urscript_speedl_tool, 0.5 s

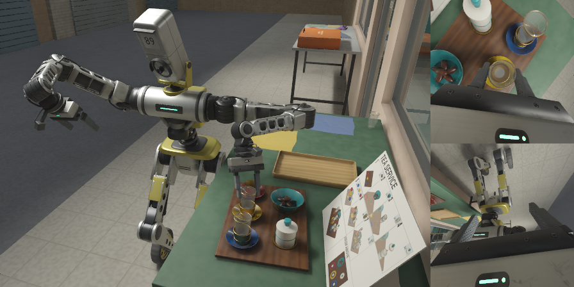R -468 490 1090, 33 81 49, -91 14 39, 110. L 111 648 914, 9 86 -49, -98 0 -18, 52. Base. Camera 755, 0 45 89, 100 0 0

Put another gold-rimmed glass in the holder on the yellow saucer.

speedl(in_tool([0.000, 0.000, 0.000, 0.00, 0.00, 0.00]), a=5) # right
rq_move(0) # right
speedl(in_tool([-0.005, 0.000, 0.010, 0.00, 0.00, 0.00]), a=5) # left
rq_move(140) # left
set_base([0.000, 0.000, 0.000])
